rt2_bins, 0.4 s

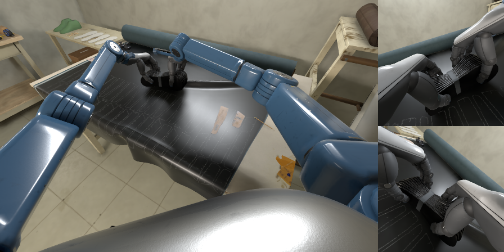R 985 -137 69, 4 17 -98, 98 -21 0, 69, tips 21 18 177, 30 109 178, 6 108 178, -18 105 172, -38 121 157. L 1034 -34 75, -7 -40 -92, -80 57 -19, 68, tips 22 -25 176, 29 -116 180, 5 -111 179, -18 -115 173, -40 -145 147. Camera 140 -22 588, 64 -17 -75, -26 -97 0

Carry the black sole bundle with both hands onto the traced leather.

0 124 136 149 128 128 128 154 128 128 128 128 128 128 128 128 128 128 128 128 128 128 128 124 137 149 128 128 128 156 128 128 128 128 128 128 128 128 128 128 128 128 128 128 128
